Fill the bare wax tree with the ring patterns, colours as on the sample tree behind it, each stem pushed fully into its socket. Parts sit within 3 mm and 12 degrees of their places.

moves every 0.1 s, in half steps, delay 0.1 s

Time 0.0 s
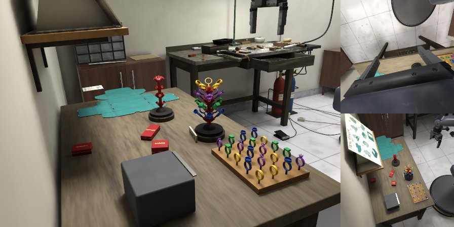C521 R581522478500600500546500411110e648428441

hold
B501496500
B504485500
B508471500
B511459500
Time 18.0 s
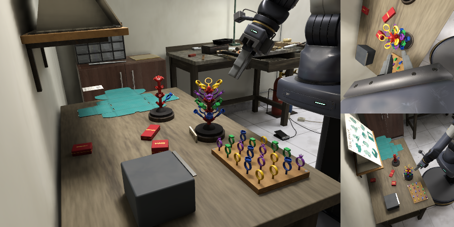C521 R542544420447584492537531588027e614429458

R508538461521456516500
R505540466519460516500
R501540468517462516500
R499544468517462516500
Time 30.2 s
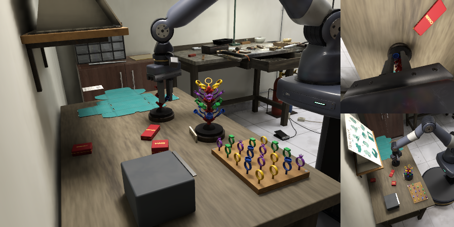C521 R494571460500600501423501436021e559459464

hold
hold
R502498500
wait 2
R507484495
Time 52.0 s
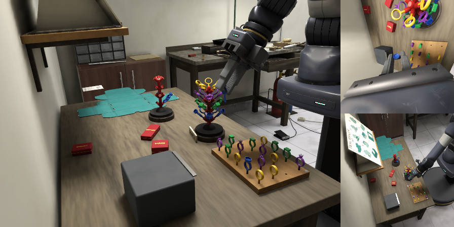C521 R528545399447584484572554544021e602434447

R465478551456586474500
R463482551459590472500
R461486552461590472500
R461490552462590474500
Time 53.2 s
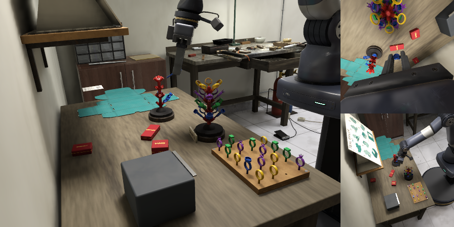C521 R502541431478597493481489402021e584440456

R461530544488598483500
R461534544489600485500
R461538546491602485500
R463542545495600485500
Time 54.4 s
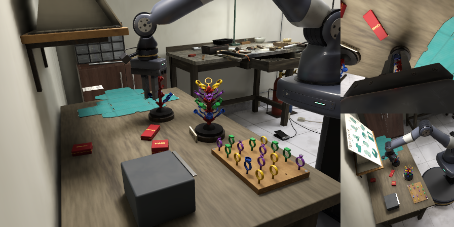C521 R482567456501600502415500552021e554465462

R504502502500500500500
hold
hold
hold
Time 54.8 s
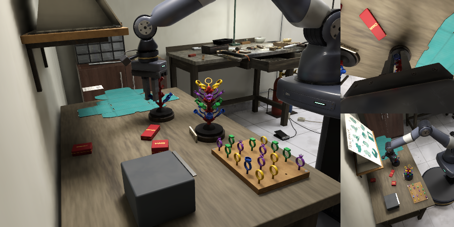C521 R482568456501600502415500553021e554466463

hold
hold
hold
R504496500
hold
R502498500
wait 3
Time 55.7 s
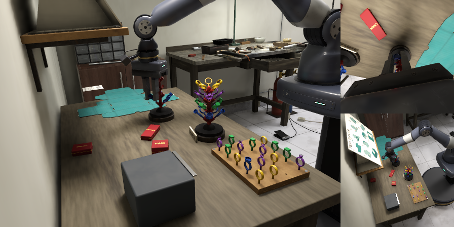C521 R482568456501600502415500553021e554466463

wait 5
R504502502
R506504505
R506504505
R504504504
R504504504
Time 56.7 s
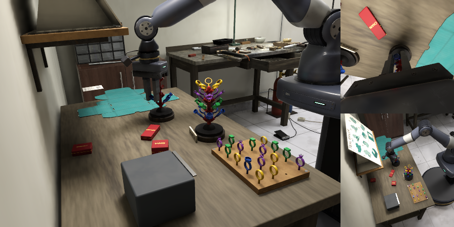C521 R483569457501600502415500553021e554465463

R506504505
hold
hold
hold
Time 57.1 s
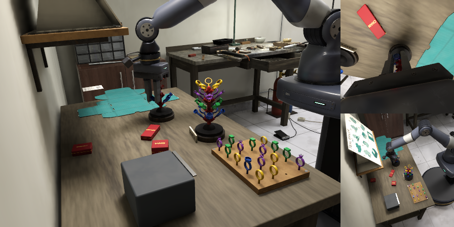C521 R483570457501600502415500553021e554466463

R504502504
R503504506
R505506509
R505506507
hold
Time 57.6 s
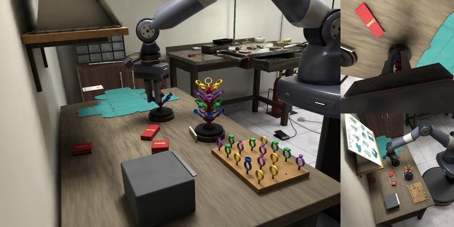C521 R484571458501600502415500553021e554466464

R504500502
hold
hold
hold
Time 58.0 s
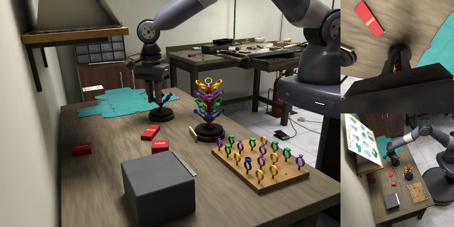C521 R484571459501600502415500553021e554466464

R502500502500500500506
hold
hold
hold
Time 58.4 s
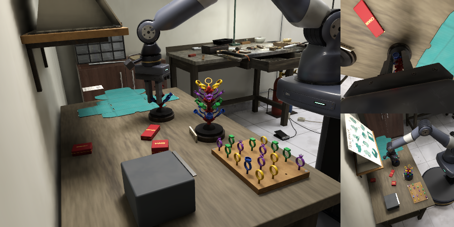C521 R484572459501600502415500553027e554466464

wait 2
R499480494
R495464487500498502500
R498456480500488502500
R503456472500474504500
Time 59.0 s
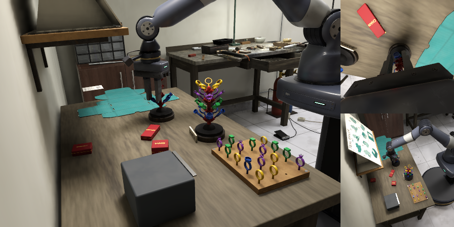C521 R484568458501600502415500553027e555464463

R514454457499442508500
R526458444499414510500
R532464439501400512500
R536468439503394512500
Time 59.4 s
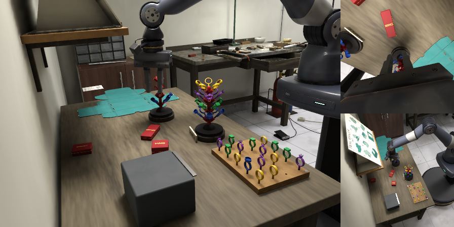C521 R486559449495600500401495515027e561457460

R538472439507394515500
R536476441508394517500
R536478441512396517500
R536482443514396517500
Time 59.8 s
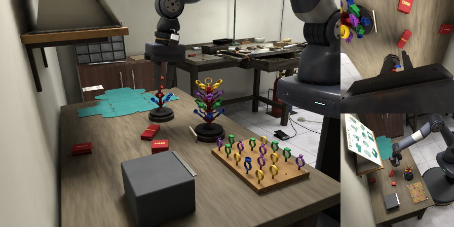C521 R494553436485599497421486440027e571449455

R536486443518396518500
R536488445520394518500
R536490445522396518500
R533494447524400520500
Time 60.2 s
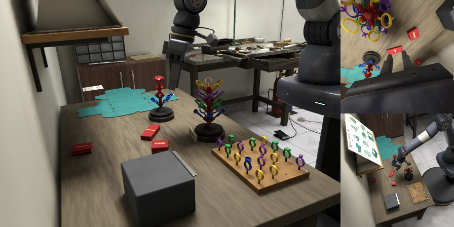C521 R501550423475597494489491401027e580443451

R533496447528400523500
R536498445530400523500
R535502447532402523500
R533504447536402524500
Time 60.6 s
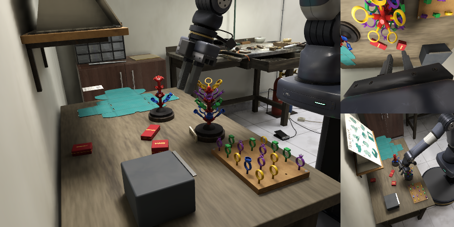C521 R509549411465593491560514422027e587440448

R536508445538404526500
R536510445540404526500
R535512447542406526500
R536516445545408529500
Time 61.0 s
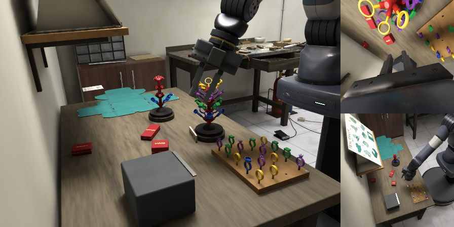C521 R516551399456589487590543488027e591440443

R538520445547408529500
R538522445547410529500
R535524447547414531500
R538530445551414533500
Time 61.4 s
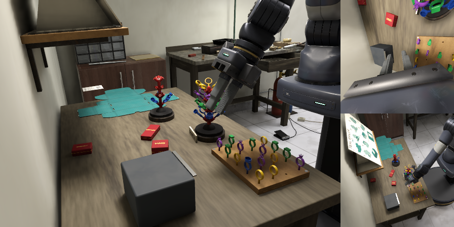C521 R524555387447583483561551561027e594441435

R538532445553416533500
R539536448553418533500
R535538455547428533500
R528540463539440528500
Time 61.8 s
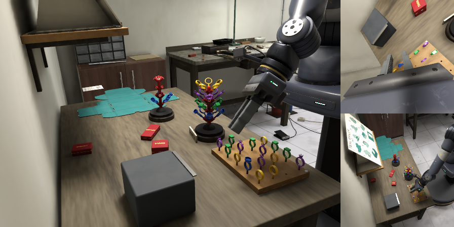C521 R533563375439577478496525597027e595446425

R518538476526462519500
R511532487515480510500
R504522496506492505500
R500512500
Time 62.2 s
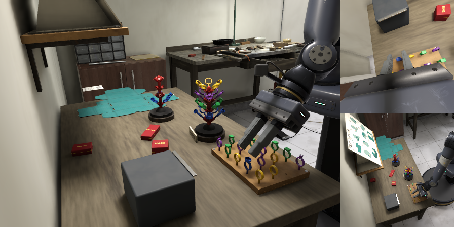C521 R537571369436572475464500593027e595453416

R500504502
hold
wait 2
R500500504
R499500506
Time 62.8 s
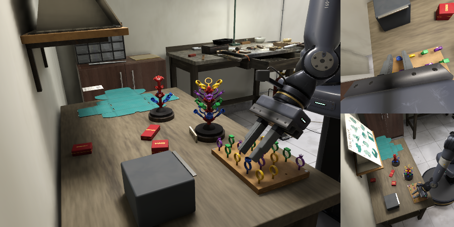C521 R538573368435572475463500593027e594454414

hold
hold
R500498502
hold
hold
R500498502
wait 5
R500504502
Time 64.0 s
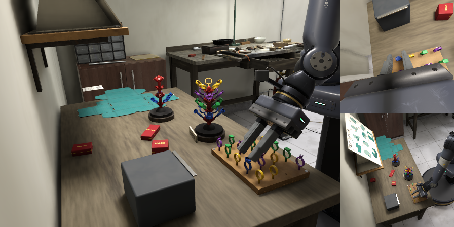C521 R537573369435572475463500593027e594454415

R500512502
R500518500
R502522500
R502520502
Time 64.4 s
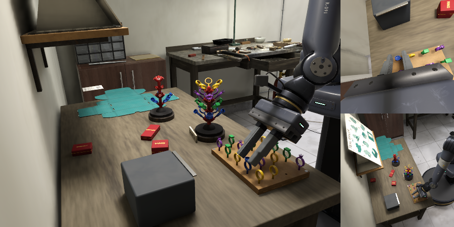C521 R537576369435572475463500593027e593456413

R500516502
R500510502
R500504502
hold
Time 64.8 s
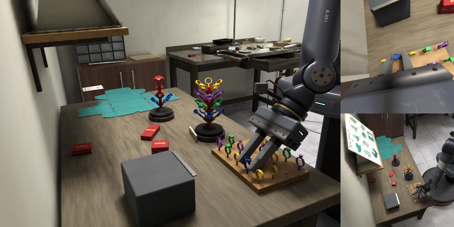C521 R537580369435572475463500593027e592459411

hold
R500498502500498500493
hold
hold
hold
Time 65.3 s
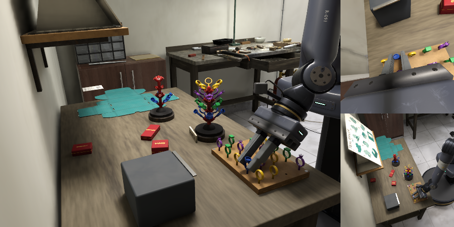C521 R537580369436572474462500593021e592459411

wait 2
R502480502
R500458504
R497440510500502498500
R488432517500504496500
R468434541503508492500
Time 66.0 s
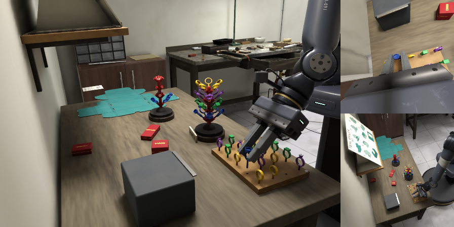C521 R537572369436572475463500593021e594453416

R445444567505510486500
R434458580506512482500
R431466586504514482500
R431470590504514482500
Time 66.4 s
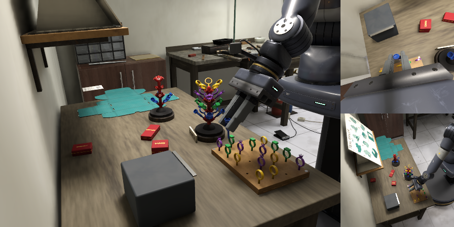C521 R526560381441578481470500595021e593445429

R426472595504514480500
R423476603502516478500
R421480609500518478500
R423484611498518478500
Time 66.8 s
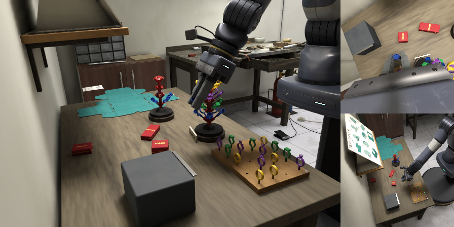C521 R510554402451587489481502598021e587442441

R423486613498518478500
R424490617498518476500
R426496617498518476500
R430504622499520474500
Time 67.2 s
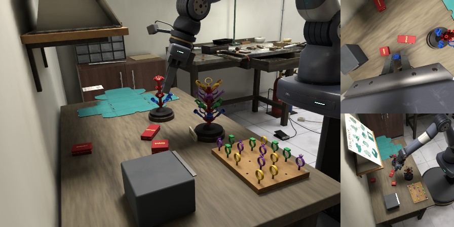C521 R493551426466594494495505600021e577445452

R436512622501522474500
R444524623501522474500
R459538614501522474500
R480548597503518474500
